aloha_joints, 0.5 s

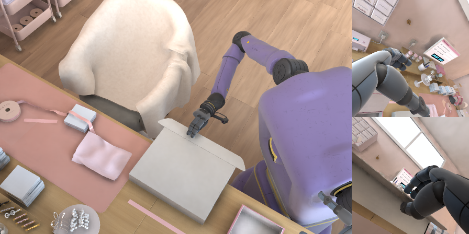R joints 35 70 -59 126 -101 -34 152, 499 -188 58, 70 59 -42, 32 26 91, 19, tips 17 23 105, 26 58 106, 7 58 106. L joints 113 72 -15 133 93 -104 143, 394 307 472, 66 -72 -22, -66 -70 29, 83, tips 17 11 104, 26 -92 107, 7 -92 107. Torso joints 155. Camera 831 490 1287, -20 -52 -83, -97 24 8
[1.977, 1.259, -0.266, 2.322, 1.624, -1.809, 2.503, 1.00, 0.017, 0.011, 0.104, 0.026, -0.092, 0.107, 0.007, -0.092, 0.107, 0.605, 1.229, -1.024, 2.205, -1.765, -0.585, 2.655, 0.23, 0.017, 0.023, 0.105, 0.026, 0.058, 0.106, 0.007, 0.058, 0.106, 0.155]

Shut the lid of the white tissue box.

[1.976, 1.260, -0.266, 2.322, 1.624, -1.809, 2.503, 1.00, 0.017, 0.011, 0.104, 0.026, -0.092, 0.107, 0.007, -0.092, 0.107, 0.523, 1.478, -1.041, 2.303, -1.816, -0.725, 2.770, 0.85, 0.017, -0.003, 0.105, 0.026, 0.083, 0.106, 0.007, 0.083, 0.107, 0.155]
